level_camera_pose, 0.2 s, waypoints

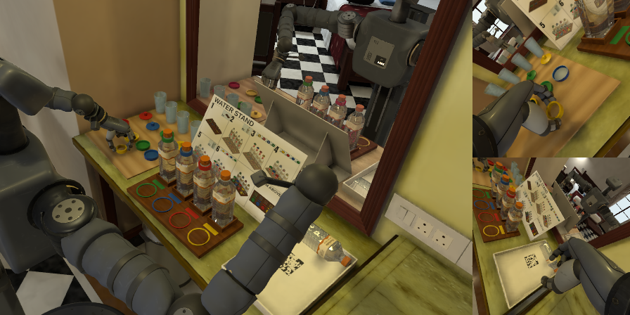R 178 654 627, 0 100 0, 18 0 98, 24, tips 15 20 124, 15 74 126, 6 44 74, -10 40 66, -22 39 60. L -360 931 1206, 0 100 0, -91 0 -42, 34, tips 15 -21 124, 24 -71 125, 6 -70 125, -10 -41 63, -21 -39 57. Base. Camera 966, 5 62 79, 100 -7 0
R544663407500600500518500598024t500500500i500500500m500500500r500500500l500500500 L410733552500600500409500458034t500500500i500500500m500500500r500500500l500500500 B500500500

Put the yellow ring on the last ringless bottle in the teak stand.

Ri500500499 L414725544500600500409500458019t501488497i499508498m500506499r500500497l501499498
